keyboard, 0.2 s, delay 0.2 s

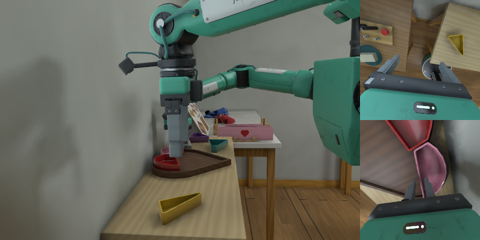R -16 315 1295, 0 100 0, -94 0 33, 24. L -5 129 562, 0 100 0, 12 0 99, 110. Base. Camera 376, -1 15 99, 100 3 0

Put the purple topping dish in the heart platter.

R> d9 r8 w44 q1
